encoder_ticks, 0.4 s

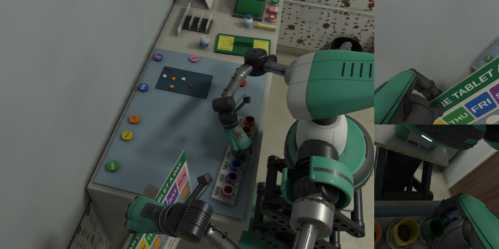R joints 79 37 -73 121 107 -83 -60, 298 -6 50, -1 0 -100, -78 62 0, 31, tips 15 25 124, 24 71 125, 6 71 125, -10 43 56, -22 42 50. L joints 135 82 -79 89 96 -88 -2, 495 461 365, 14 -2 -99, -97 20 -14, 0, tips 14 -39 124, 24 -53 125, 5 -53 125, -10 -43 56, -22 -42 51. Torso joints 168. Base. Camera 335 755 1172, 13 -59 -79, -97 -25 2
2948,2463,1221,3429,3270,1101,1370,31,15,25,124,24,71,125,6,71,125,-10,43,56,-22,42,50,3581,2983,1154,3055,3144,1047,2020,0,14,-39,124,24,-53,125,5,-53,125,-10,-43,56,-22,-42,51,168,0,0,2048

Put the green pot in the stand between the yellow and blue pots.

2948,2463,1221,3428,3269,1102,1369,37,15,21,124,24,73,125,6,73,125,-10,43,55,-21,42,50,3581,2983,1155,3055,3144,1046,2020,0,15,-50,120,22,-47,122,6,-47,122,-10,-42,56,-21,-42,51,168,0,0,2048
